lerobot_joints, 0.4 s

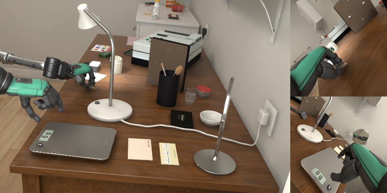R joints 72 45 -93 129 3 -67 82, 461 -10 102, 36 14 -92, 87 32 38, 33, tips 15 14 125, 15 79 126, 6 44 74, -10 40 66, -21 39 59. L joints 14 36 -23 104 -31 -88 81, 509 403 19, 21 44 -87, -50 -72 -49, 0, tips 15 -40 124, 24 -56 126, 7 -56 125, -11 -43 56, -22 -42 51. Torso joints 220. Base. Camera 690 -805 529, 4 91 -41, 100 0 9
{"right_j1.pos": 72.3, "right_j2.pos": 44.9, "right_j3.pos": -93.1, "right_j4.pos": 129.1, "right_j5.pos": 2.9, "right_j6.pos": -66.8, "right_j7.pos": 81.7, "right_grip.pos": 34, "right_thumb_x.pos": 14.8, "right_thumb_y.pos": 13.8, "right_thumb_z.pos": 124.5, "right_index_x.pos": 15.1, "right_index_y.pos": 79.5, "right_index_z.pos": 125.8, "right_middle_x.pos": 6.5, "right_middle_y.pos": 43.8, "right_middle_z.pos": 74.0, "right_ring_x.pos": -9.9, "right_ring_y.pos": 40.5, "right_ring_z.pos": 65.7, "right_little_x.pos": -21.3, "right_little_y.pos": 38.6, "right_little_z.pos": 59.3, "left_j1.pos": 13.7, "left_j2.pos": 35.8, "left_j3.pos": -22.9, "left_j4.pos": 104.1, "left_j5.pos": -31.2, "left_j6.pos": -87.5, "left_j7.pos": 81.1, "left_grip.pos": 0, "left_thumb_x.pos": 15.2, "left_thumb_y.pos": -40.3, "left_thumb_z.pos": 124.4, "left_index_x.pos": 24.4, "left_index_y.pos": -55.6, "left_index_z.pos": 125.7, "left_middle_x.pos": 7.0, "left_middle_y.pos": -55.6, "left_middle_z.pos": 125.4, "left_ring_x.pos": -10.6, "left_ring_y.pos": -42.9, "left_ring_z.pos": 56.2, "left_little_x.pos": -22.1, "left_little_y.pos": -41.7, "left_little_z.pos": 50.6, "t1.pos": 220.3, "forward.pos": 0.0, "left.pos": 0.0, "turn_left.pos": 0.0}

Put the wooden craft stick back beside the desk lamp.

{"right_j1.pos": 72.3, "right_j2.pos": 44.9, "right_j3.pos": -93.1, "right_j4.pos": 129.2, "right_j5.pos": 2.9, "right_j6.pos": -66.8, "right_j7.pos": 81.7, "right_grip.pos": 34, "right_thumb_x.pos": 14.7, "right_thumb_y.pos": 13.9, "right_thumb_z.pos": 124.5, "right_index_x.pos": 15.1, "right_index_y.pos": 80.1, "right_index_z.pos": 125.8, "right_middle_x.pos": 6.5, "right_middle_y.pos": 43.8, "right_middle_z.pos": 74.1, "right_ring_x.pos": -9.9, "right_ring_y.pos": 40.4, "right_ring_z.pos": 65.7, "right_little_x.pos": -20.6, "right_little_y.pos": 38.8, "right_little_z.pos": 59.0, "left_j1.pos": 13.7, "left_j2.pos": 35.9, "left_j3.pos": -22.7, "left_j4.pos": 104.7, "left_j5.pos": -31.1, "left_j6.pos": -87.8, "left_j7.pos": 80.7, "left_grip.pos": 26, "left_thumb_x.pos": 15.1, "left_thumb_y.pos": -23.8, "left_thumb_z.pos": 124.2, "left_index_x.pos": 23.4, "left_index_y.pos": -69.6, "left_index_z.pos": 125.2, "left_middle_x.pos": 7.1, "left_middle_y.pos": -69.0, "left_middle_z.pos": 125.3, "left_ring_x.pos": -10.6, "left_ring_y.pos": -42.9, "left_ring_z.pos": 60.2, "left_little_x.pos": -21.1, "left_little_y.pos": -38.7, "left_little_z.pos": 53.6, "t1.pos": 220.4, "forward.pos": 0.0, "left.pos": -0.2, "turn_left.pos": 0.0}
